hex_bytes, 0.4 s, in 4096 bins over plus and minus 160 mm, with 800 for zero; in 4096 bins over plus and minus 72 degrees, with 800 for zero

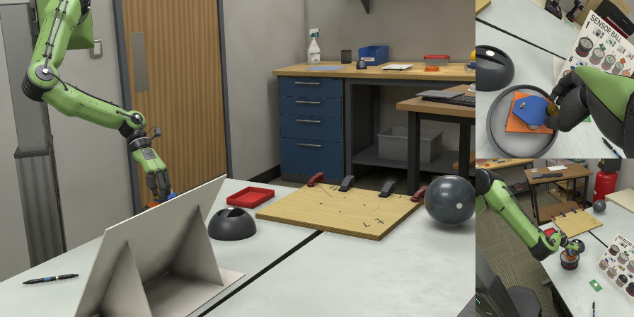R -260 563 1782, 1 100 0, 56 0 -83, 30, tips 15 24 124, 23 69 125, 6 70 126, -10 41 65. Base. Camera 1446, -1 25 97, 100 5 0

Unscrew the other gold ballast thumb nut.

7FA7F37F679E834D1FC727F88428008007BE7FF8007BF801800800800800800800
